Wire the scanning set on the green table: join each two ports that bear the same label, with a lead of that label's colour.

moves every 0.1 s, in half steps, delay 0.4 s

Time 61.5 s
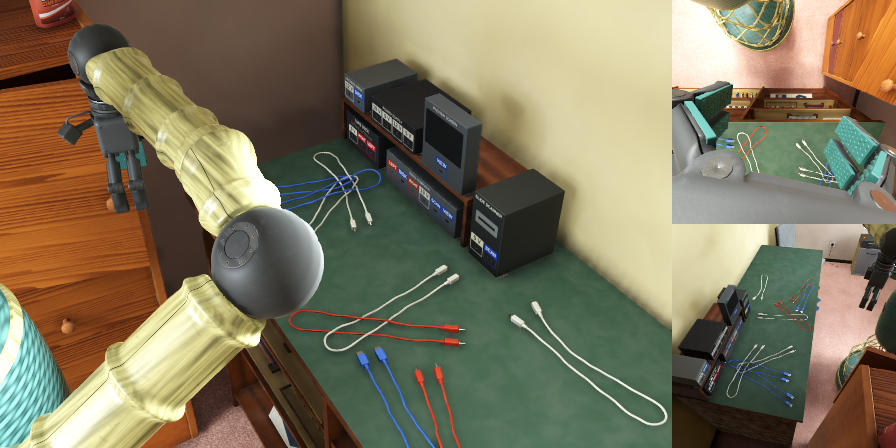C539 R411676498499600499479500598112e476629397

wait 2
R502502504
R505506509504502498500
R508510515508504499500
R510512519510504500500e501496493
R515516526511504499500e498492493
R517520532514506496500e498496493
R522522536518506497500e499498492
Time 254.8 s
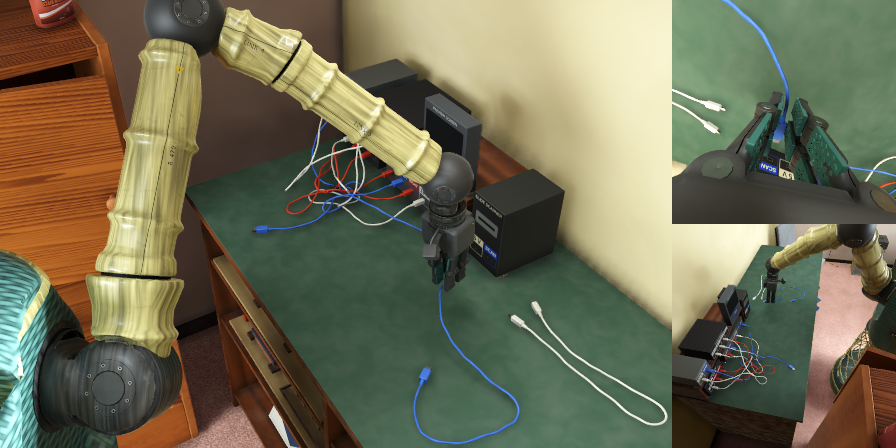C539 R544738512510599508434501576014e440610509

R536520519
R518506507501502498500
R506500499
hold
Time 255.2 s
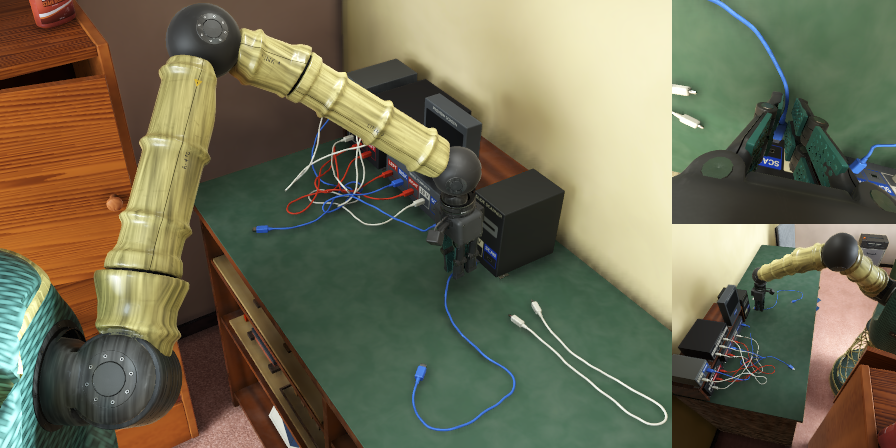C539 R555748528512599506451501587014e445628525

hold
hold
hold
hold
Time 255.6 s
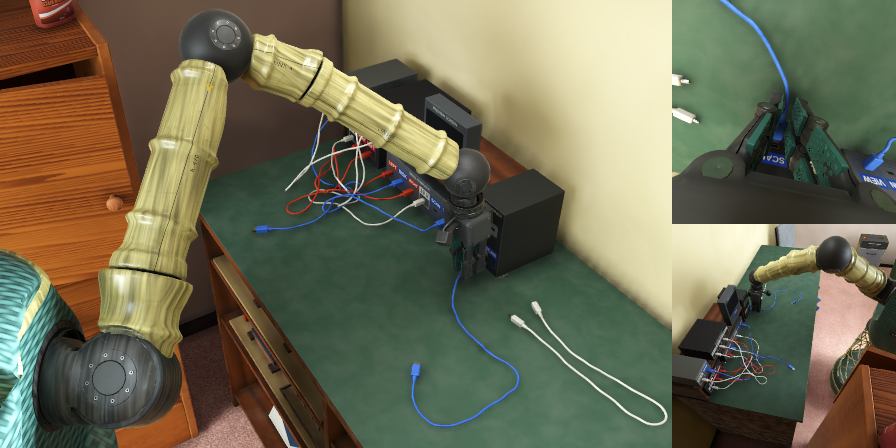C539 R557749529512599506452500588014e448629525

R498498499
hold
hold
hold
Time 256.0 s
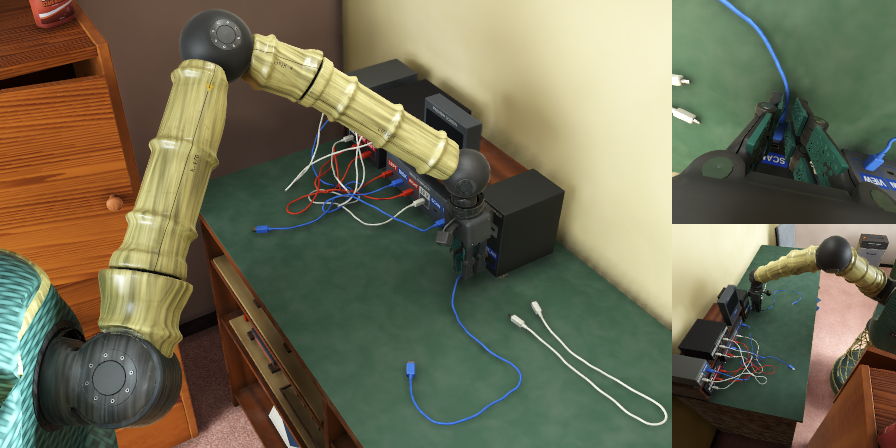C539 R557749529512599506452500588014e448629525

hold
hold
hold
R500498503
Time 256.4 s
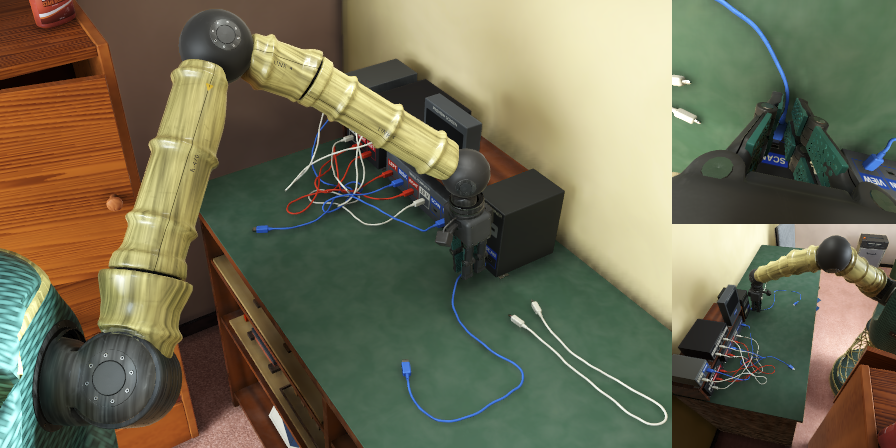C539 R557749529512599506452500588014e448629525

R505496504
R506498505
R507498504
R507498504
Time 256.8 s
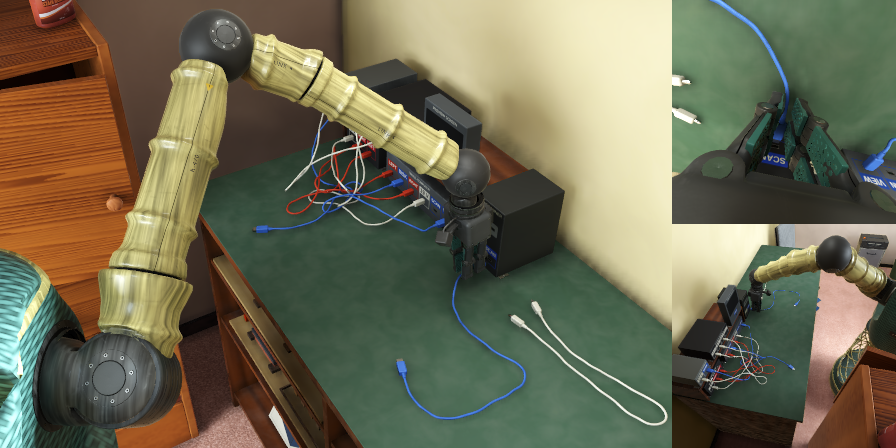C539 R557749529512599506452500588014e448629525

R506500505
R509500505
R511500506
R511500506
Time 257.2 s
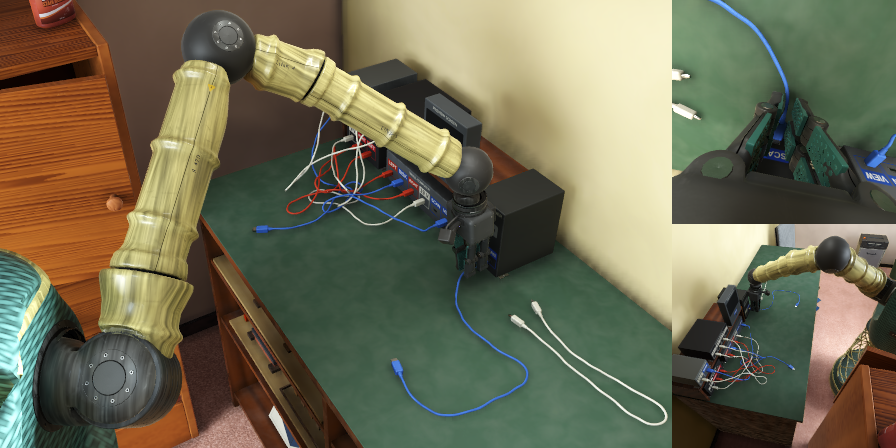C539 R559749530512599506452500588014e448630525

R511500506
R511500506
R515500507
R502502501500500500500
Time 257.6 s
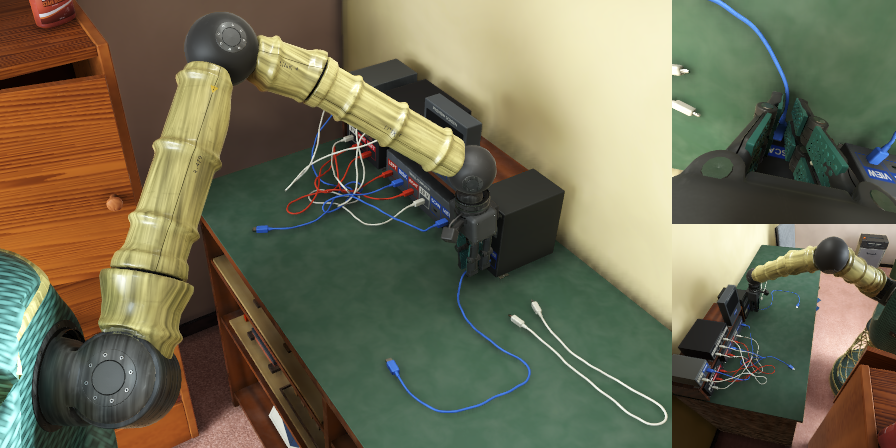C539 R560749531512599506452500588014e450630525

R500502500503500497500
hold
R502500501
hold
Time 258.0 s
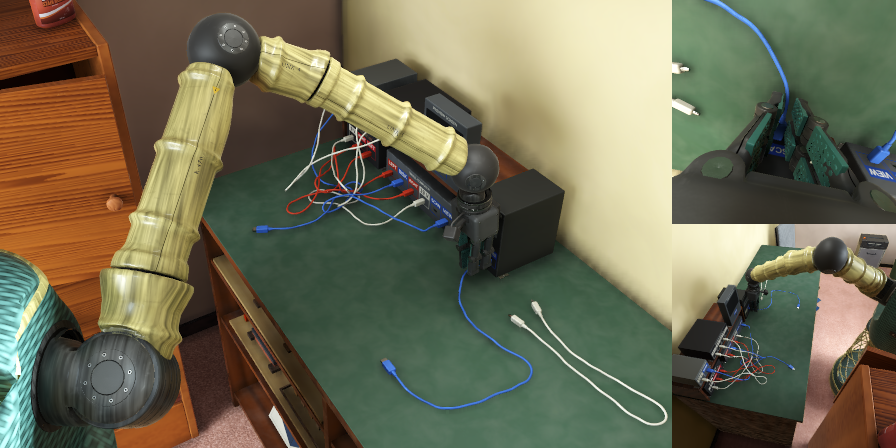C539 R561748531511599506452500588014e451631525

hold
hold
hold
hold
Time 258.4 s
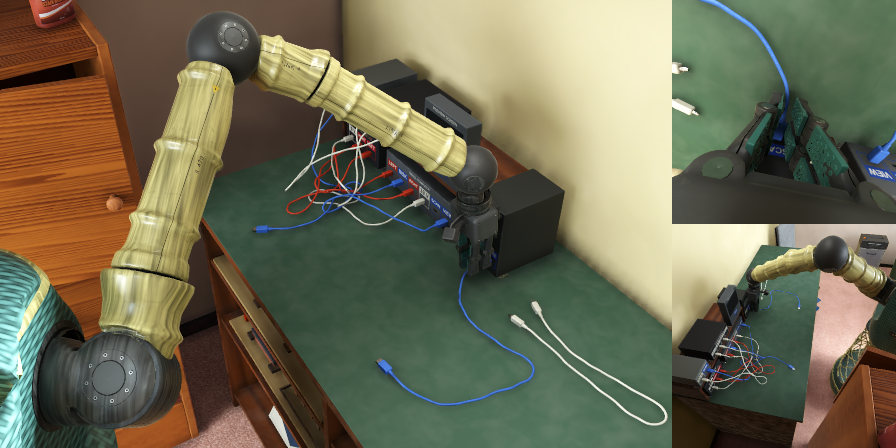C539 R561749531512599507452500588014e451630524

hold
hold
hold
hold
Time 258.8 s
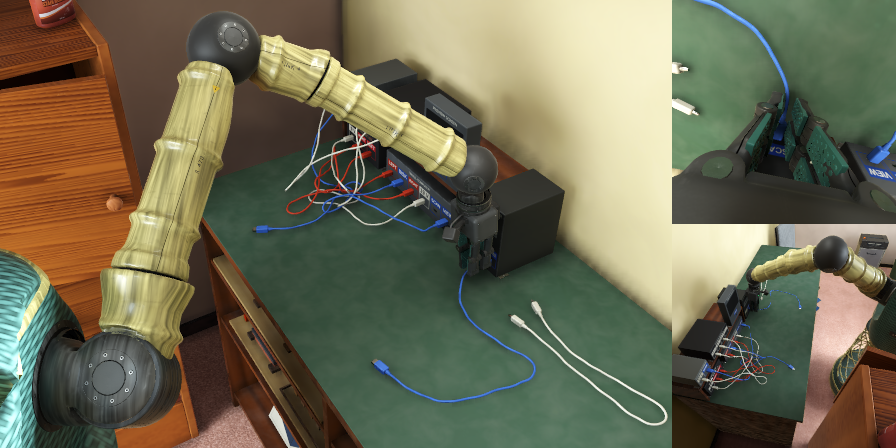C539 R561749531512599507452500588014e451630525

hold
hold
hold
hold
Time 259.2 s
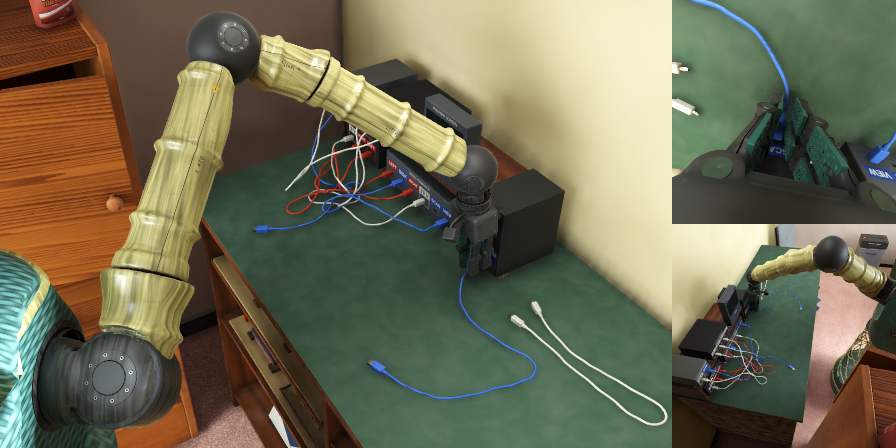C539 R561749531512599507452500588014e451630525

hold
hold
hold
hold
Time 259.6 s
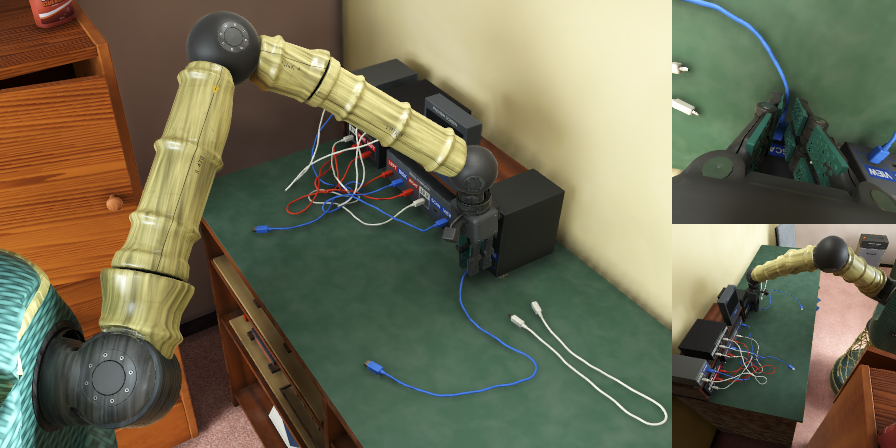C539 R561749531512599507452500588014e451630525

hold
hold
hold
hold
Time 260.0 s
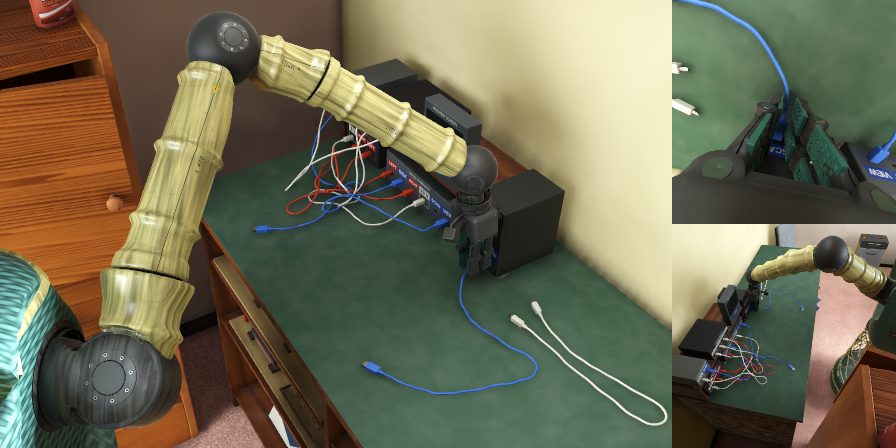C539 R561749531512599507452500588014e451630525

R500500500
hold
hold
hold
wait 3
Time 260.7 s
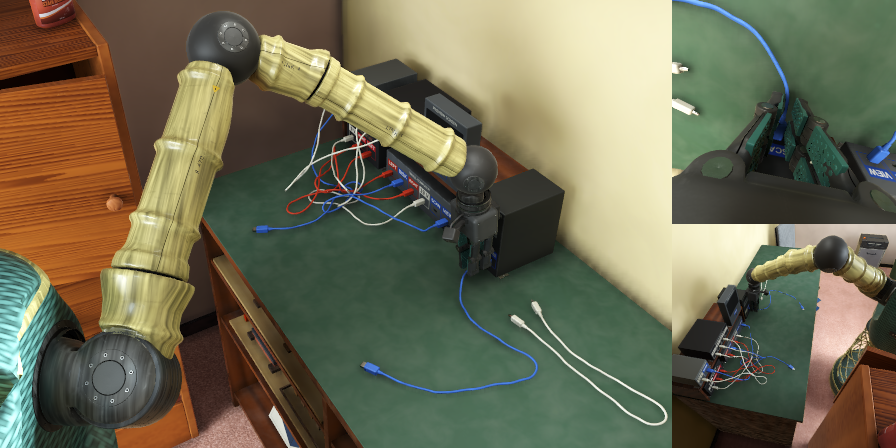C539 R561749531512599507452500588014e451630524

hold
hold
R500500500500500500512
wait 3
R493488496
R481468489500498500500
R462454477500486500513
R441454456501464498500e463432454
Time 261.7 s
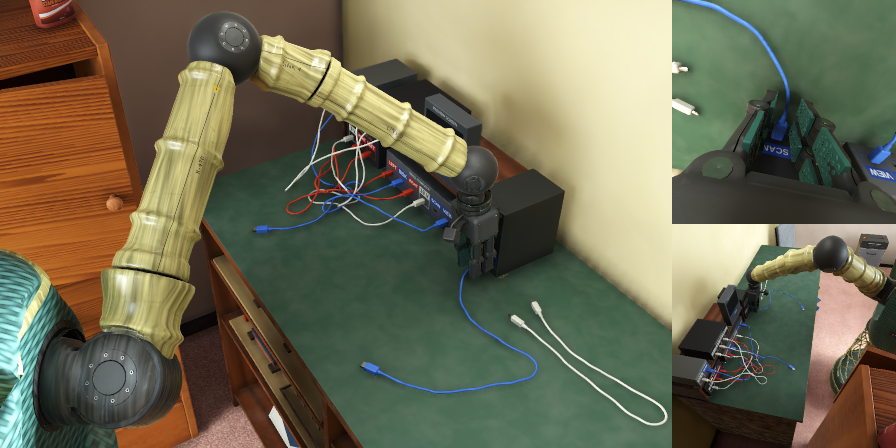C539 R561749531512599507452500588026e451630524

R432466438500446500531
R439484429499436502500
R449498424499432502515
R455502423500430500500e528430404
